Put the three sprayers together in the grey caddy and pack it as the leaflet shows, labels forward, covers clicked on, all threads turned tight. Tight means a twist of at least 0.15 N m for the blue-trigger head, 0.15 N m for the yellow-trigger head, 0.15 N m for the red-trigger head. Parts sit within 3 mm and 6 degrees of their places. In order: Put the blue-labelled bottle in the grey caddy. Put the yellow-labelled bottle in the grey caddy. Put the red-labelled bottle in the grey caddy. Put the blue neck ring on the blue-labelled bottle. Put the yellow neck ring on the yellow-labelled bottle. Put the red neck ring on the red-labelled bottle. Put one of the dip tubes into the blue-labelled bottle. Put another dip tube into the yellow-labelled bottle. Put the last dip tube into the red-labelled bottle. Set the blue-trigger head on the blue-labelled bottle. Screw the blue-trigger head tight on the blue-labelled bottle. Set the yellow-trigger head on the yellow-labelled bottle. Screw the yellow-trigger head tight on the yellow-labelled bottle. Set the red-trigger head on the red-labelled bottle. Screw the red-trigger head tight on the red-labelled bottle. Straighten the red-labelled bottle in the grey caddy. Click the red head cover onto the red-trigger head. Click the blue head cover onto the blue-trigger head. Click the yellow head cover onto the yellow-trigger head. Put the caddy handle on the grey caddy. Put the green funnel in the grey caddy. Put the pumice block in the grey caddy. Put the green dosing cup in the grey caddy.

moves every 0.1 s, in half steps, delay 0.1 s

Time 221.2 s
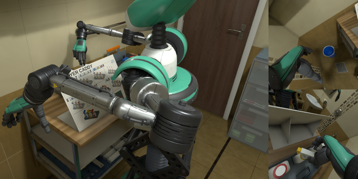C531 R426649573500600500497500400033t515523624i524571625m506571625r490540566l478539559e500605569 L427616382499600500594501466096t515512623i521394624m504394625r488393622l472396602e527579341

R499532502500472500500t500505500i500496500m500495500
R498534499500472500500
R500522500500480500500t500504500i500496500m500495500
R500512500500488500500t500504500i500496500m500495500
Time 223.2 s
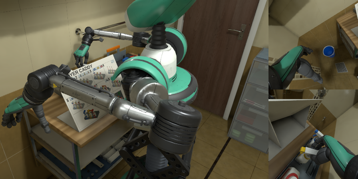C531 R426657573500600500452500412014t508532623i523558624m499563626r490540558l478540553e515611578 L427616382499600500594501465096t515512623i521394624m504394625r488393622l472396602e527579341

Rt516535484r500501498l500501498
R501498498500506500500
R501498498500518500500
R500500500499530502500r499502499
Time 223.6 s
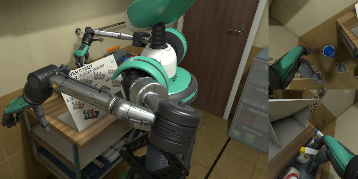C531 R426657573501600500451501413014t509532623i523558624m500563626r490541556l478541551e515611578 L427616382499600500594501465096t515512623i521394624m504394625r488393622l472396602e527579341

R500498500499536502500
R502498501501536503500t516535484i498488496m505477488
R502500501501536503500
R500500500499538502500e534490513
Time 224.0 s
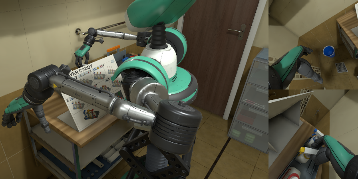C531 R426657573500600500432500427013t511533623i524559624m505563626r490543556l478542551e522611581 L427616382499600500594501466096t515512623i521394624m504394625r488393622l472396602e527579341

R500500500500538500500t514533484i496485494
R501498498499534502500
R501498498499522502500
R500496500499514502500t518532484i498487494m495477487
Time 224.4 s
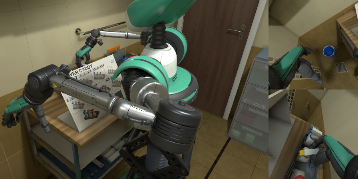C531 R426657573500600500416500445012t509534623i523558625m510563626r490543556l478542551e528610583 L427616382499600500594501465096t515512623i521394624m504394625r488393622l472396602e527579341

R498496499499524502500
R500496500501538503500t520532484m495476487
R502496501501532503500
Rt522531484m495474486
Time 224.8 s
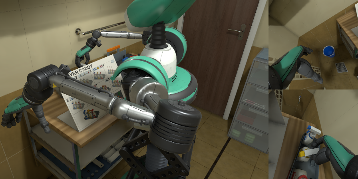C531 R425657573500600500408500461011t508535622i524558624m509564626r490543556l478542551e530609584 L427616382499600500594501466096t515512623i521394624m504394625r488393622l472396602e527579341

hold
R502498501
R502498501499500502500t515525490i498490496m495478489
R502498501500486500500t506508498i499497499m498493497
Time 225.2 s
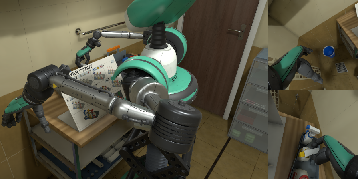C531 R426657573500600500407500463011t508536622i524558624m510564626r490543556l478542551e531609584 L427616382499600500594501466096t515512623i521394624m504394625r488393622l472396602e527579341

R502500501500474500500t500499500i500501500m499500500
R502500501499478502500t500499500i500501500m500501500
Rt500498500i500501500m500501500
Rt501498500i500502500m500502500
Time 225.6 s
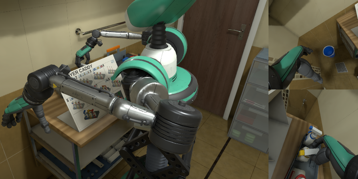C531 R426657573500600500413500450015t507533623i524560625m510566627r490543556l478542551e529610584 L427616382499600500594501465096t515512623i521394624m504394625r488393622l472396602e527579341

Rt502494500i500506500m500505499r500499501l500499501
Rt505491501i499510500m499506498r500499502
Rt505492502i499508501m497504499r500498506l500499504
Rt505496502i500504501m497501500r500499504
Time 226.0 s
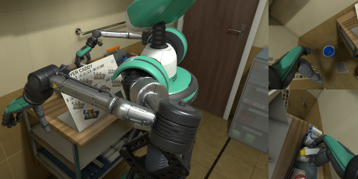C531 R426657573500600500413500450029t511526623i524568625m510571625r490542557l478541552e529610584 L427616382499600500594501465096t515512623i521394624m504394625r488393622l472396602e527579341

Rt503498501m498499500r501497505l501499506
Rm499498500r501498504
Rl501499504
R500498500500496500500t501505500i500496500m499496500r500501503
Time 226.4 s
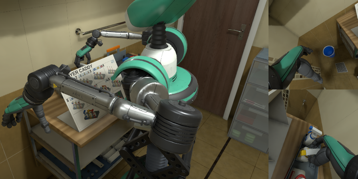C531 R426657573500600500413500450032t514523624i524570626m507571625r491539563l478539558e529610584 L427616382499600500594501466096t515512623i521394624m504394625r488393622l472396602e527579341

R498498499498482499500i500494500m499495500
R496498500498468499500t500505500i500494500m500495500
R494498499500462500500t500500499i500494500m500500499
R496498500500460500500t500499500i500494500
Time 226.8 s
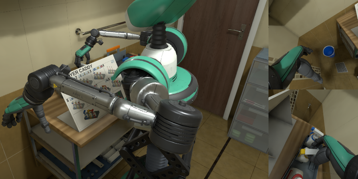C531 R425657573500600500422500437023t515527625i524564626m506567626r491540566l479539559e526611583 L427616382499600500594501466096t515512623i521394624m504394625r488393622l472396602e527579341

R496498500500460500500i500494500
R496498500500460500500i500494499
R496498500500462500500i500493500m500501501
R496496500498464499500t500502500i499497500
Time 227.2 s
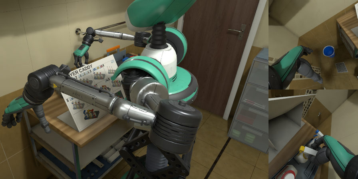C531 R424657573500600500443500418023t515526625i524557626m506568625r490540566l479539559e518612579 L427616382499600500594501466096t515512623i521394624m504394625r488393622l472396602e527579341

R497496501500478500500t501517495i498494497m500494498r500500499l500500499
R498494499t503531489i497488494m499487495r500500497l500500497e490490497
Rt504537484i496482491m499484493l501500497
R502496501t503531486i495478490r500500497
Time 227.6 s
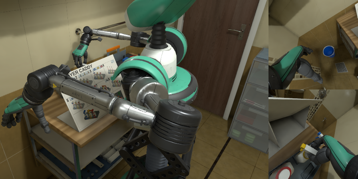C531 R424656573500600500455500411014t516532623i525559626m506562623r491540564l479539557e512611577 L427616382499600500594501466096t515512623i521394624m504394625r488393622l472396602e527579341

R502504501t503531486i495476489m500489495r500500497l501501498
R500508500498504499500i494477490m500489496l500500498
R501506498498522499500t502532486r500500497l500500498
R501502498500542500500r499500497l500500498
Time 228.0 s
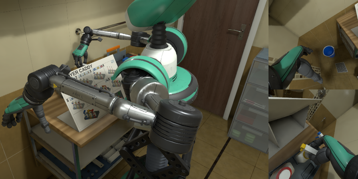C531 R424657573500600500452500412013t515532623i525558626m506562623r491540561l479539555e513611577 L427616381499600500594501466096t515512623i521394624m504394625r488393622l472396602e527578341

R500498500502550501500
R503500499500548500500t506532486m499488495r500501498l500501498
R501500498500530500500
Rt510532486i494481491m499486494
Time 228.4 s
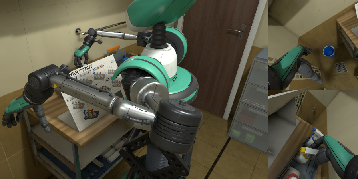C531 R424657573500600500426500433012t510532623i525555625m506563624r490540558l479540552e522611581 L427616382499600500594501465096t515512623i521394624m504394625r488393622l472396602e527578341

R498498499t512531486m499486493r499501499l500501499
hold
Rt510530487i492482492m499485493r499501499l500501499
R502498501499504502500r500502499
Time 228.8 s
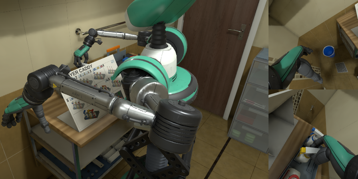C531 R424657573500600500425500434006t513536622i527551624m506561623r490541557l478541551e523611581 L427616382499600500594501465096t515512623i521394624m504394625r488393622l472396602e527578341

R502498501500514500500
R500500500500526500500t510530486i493480490
R500500500500530500500
R500500500500532500500e522488509
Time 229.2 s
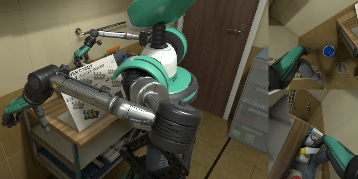C531 R424657573500600500417500444006t511536623i524552625m505561623r490543556l478542551e525611582 L427616382499600500594501466096t515512623i521394624m504394625r488393622l472396602e527578341

R500500500500532500500t514530486m500484492
R501500503500532500500
R499500502500532500500t517530486i495482491
R501500503502528501500
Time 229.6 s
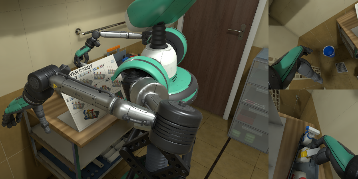C531 R424657573500600499407500464005t507536622i523550624m507562624r490543556l478542551e529609584 L427616381499600500594501466096t515512623i521394624m504394625r488393622l472396602e527579341

R499498502503518499500t521530486m498482491
R499498502501514498500
R499498502501528498500
R501500503502540501500t523530485
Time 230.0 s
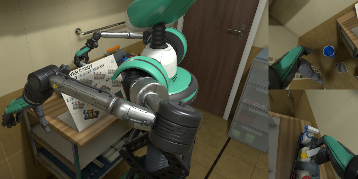C531 R424657573500600499403500476004t506537622i524549624m504562623r490543556l478542551e531608584 L427616381499600500594501466096t515512623i521394624m504394625r488393622l472396602e527579341

R502498501502530501500
Rt522528487i494482491
hold
Ri493481490
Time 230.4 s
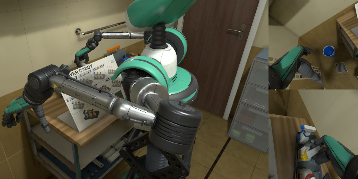C531 R424657573500600499400500492002t506539621i525550624m502562623r490543556l478542551e532608585 L427616382499600500594501466096t515512623i521394624m504394625r488393622l472396602e527579341

R499498502502500501500t515519493i495487494m502488495
R500500500502494501500t504504499i499497499m501497499
R500502500502488501500t501499500i501500500m501500500
R499506502502482501500t503498501i501501500m501500500
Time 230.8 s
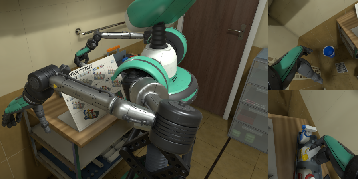C531 R424657573500600499401500488004t504538621i524551625m502563623r490543556l478542551e532608585 L427616381499600500594501465096t515512623i521394624m504394625r488393622l472396602e527579341

R497508501502476501500t502498500i500502500m500501500
R496506498502474501500t502498500i500503500m500502500
R498504499500472500500t505492501i502511500m501507500r500499502l500499501
R498504499500470500500t508484502i502523500m502515500r500497503l501497503
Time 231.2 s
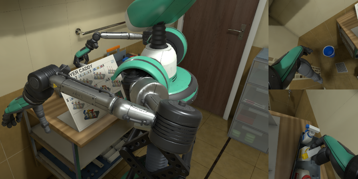C531 R423659573500600500404500471009t505536621i525552624m502566624r490543556l478542551e530609584 L427616382499600500594501465096t515512623i521394624m504394625r488393622l472396602e527579341

R497504501499466502500t508482502i499526499m502520500r500498506l501498505
R496502500499466502500t505488502i498527499m505518500r500499504
R496500498500466500500i496513499m505510500l500500502e472500492
R497498501500466500500t501499501i499500501m502498501r500500502l500500502
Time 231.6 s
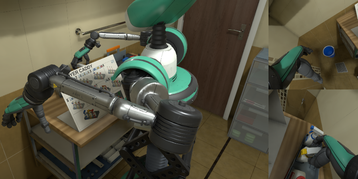C531 R423660573500600500414500449053t514518624i524582624m505588624r490540562l479539556e527611583 L427616382499600500594501466096t515512623i521394624m504394625r488393622l472396602e527579341

R497498501500466500500i500493502m500492501r500500502
R498498499498468499500t501500500i501493502m499491501r500500502
R498496499498468499500m500493500r500500502l500500502
R497496501500470500500m500495500r500500502
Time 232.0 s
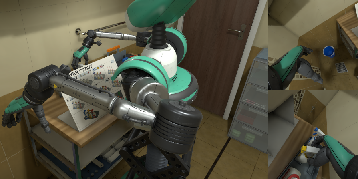C531 R422659573500600500429500430047t515517624i524577625m506581625r490540564l478539557e521611581 L427616382499600500594501466096t515512623i521394624m504394625r488393622l472396602e527579341

R497498501500472500500r500500502
R498496499500476500500m500498500l501500501
R498496499500480500500
R497498501500488500500
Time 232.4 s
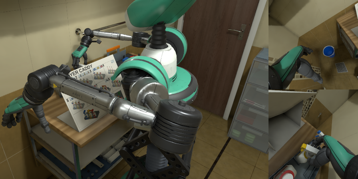C531 R422659573500600500444500417044t515517624i524576626m506577625r490540566l479539559e514612578 L427616382499600500594501466096t515512623i521394624m504394625r488393622l472396602e527579341

R499500502500494500500
hold
hold
hold
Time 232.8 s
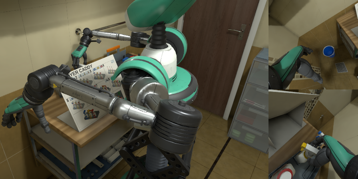C531 R421659573500600500447500415044t515517624i524576626m506576625r490540566l479539559e512611577 L427616382499600500594501466096t515512623i521394624m504394625r488393622l472396602e527579341

hold
R498492499500496500500t500501500i500498500m500499500
R496486498500492500500t500505500i500494500m500495500
R496484498500490500500
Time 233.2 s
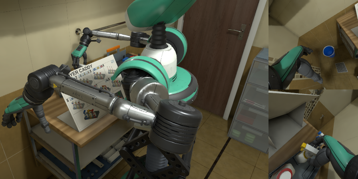C531 R421658573500600500449500414043t515518624i524575626m506576625r490540566l479539559e512611576 L427616382499600500594501466096t515512623i521394624m504394625r488393622l472396602e527579341

R498486499500490500500t500504500i500494500m500495500
R497488501500492500500t500504500i500494500m500495500
R497490501t500504500i500494500m500495500
Rt500504500i500494500m500495500
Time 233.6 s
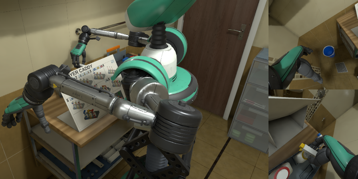C531 R421655573500600500454500411030t515523624i524567626m506569625r490540566l479539559e509610575 L427616382499600500594501466096t515512623i521394624m504394625r488393622l472396602e527579341

Rt500504500i500494500m500495500
Rt500504500i500494500m500495500
Rt500505500i500494500m500495500
Rt500505500m500495500
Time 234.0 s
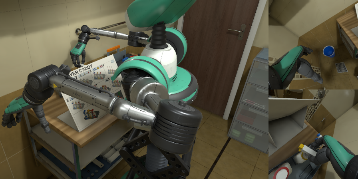C531 R420655573500600500454500411019t515527625i524561626m506563625r490540566l479539559e509610575 L427616382499600500594501466096t515512623i521394624m504394625r488393622l472396602e527579341

Rt500500499i499499499m500495500
Rt500503500i499496499m500499500
Rt501517495i498490497m499495497r500500499l500500499
Rt503531489i497484494m499489494r500500497l500500497
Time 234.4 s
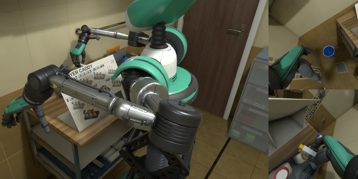C531 R420655573500600500454500411017t515527625i524559626m506560626r490540566l479539559e509610575 L427616382499600500594501466096t515512623i521394624m504394625r488393622l472396602e527579341

Rt504538482i496480491m499484491
R500500500500498500500t505537483i496479491r500500497l501500497
R500500500500488500500r500500497l501501497
R500498500500476500500
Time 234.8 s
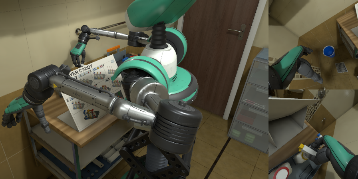C531 R421655573500600500455500410014t515530624i524559626m506559625r490540562l479539556e508610575 L427616382499600500594501466096t515512623i521394624m504394625r488393622l472396602e527579341

R503500499500472500500t504536484r500500497l500500498
R504500500500472500500t502536484r500500497l500500498
R509500500500472500500
R512500499500474500500
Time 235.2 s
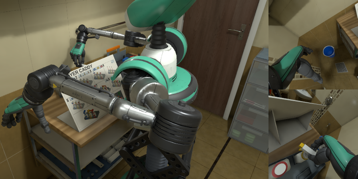C531 R421655573500600500474500404014t517530624i525559626m506558624r490540559l479540553e503609571 L427616382499600500594501466096t515512623i521394624m504394625r488393622l472396602e527579341

R514500498501476498500m499486493r500501498l500501499
R514500498501476498500
R513502500500476500500
R513502500500478500500m498485493r499501499l500501499
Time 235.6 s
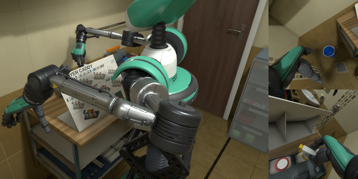C531 R424655573499600500491500400014t515530624i525559626m507559624r490541557l479541552e499608568 L427616381499600500594501466096t515512623i521394624m504394625r488393622l472396602e527579341

R509502500499486497500
R506502501499494497500
Rm500484492r500502499
hold
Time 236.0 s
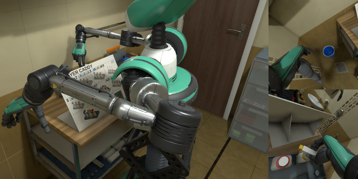C531 R425654573499600500500500400014t513531624i524558626m505560625r490542556l478541551e497607567 L427616381499600500594501466096t515512623i521394624m504394625r488393622l472396602e527579341

hold
R492504503
R480504503
R476504503t507535484
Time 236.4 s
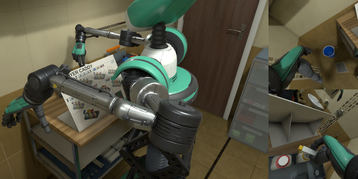C531 R424655573499600499500499400014t513531624i525558626m507560625r490543556l478542551e496607566 L427616382499600500594501466096t515512623i521394624m504394625r488393622l472396602e527579341

R482504500e449474437
R492504498e482488475
R499506502502504501500e513508518
R500508504500522500500e551522558
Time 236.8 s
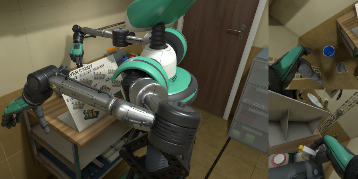C531 R421655573500600500500500400014t514530624i525558626m507560625r490543556l478542551e487602555 L427616381499600500594501465096t515512623i521394624m504394625r488393622l472396602e527579341

R499508506502546501500
R500508504503568499500
R503508504500580500500
R503508504500580500500
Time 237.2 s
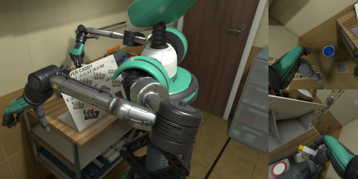C531 R420655573500600501466501406014t514531624i525558626m507560625r490543556l478542551e501607570 L427616381499600500594501466096t515512623i521394624m504394625r488393622l472396602e527579341

R502508501500570500500e581504544
R502508501499548502500t508536484m498483492
R502508501499524502500
hold
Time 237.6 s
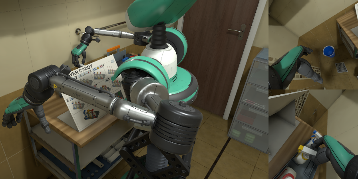C531 R420655573500600500430500428014t513531624i525558626m507560625r490543556l478542551e517609579 L427616381499600500594501465096t515512623i521394624m504394625r488393622l472396602e527579341

hold
R502508501500510500500
R502510501501520498500
R502510501501524498500
